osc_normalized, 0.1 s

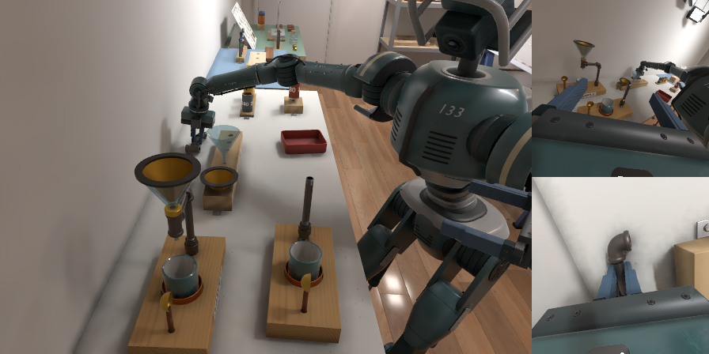R 430 -701 16, 5 -16 -99, -85 51 -13, 16. L 331 283 344, 40 -92 -7, -91 -40 6, 110. Base. Camera 796 559 669, -39 -75 -53, -90 44 3

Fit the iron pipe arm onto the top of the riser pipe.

[-0.001, 0.007, 0.088, 0.000, 0.000, 0.000, 1.00, 0.000, 0.000, 0.000, 0.000, 0.000, 0.000, -1.00, 0.000, 0.000, 0.000]
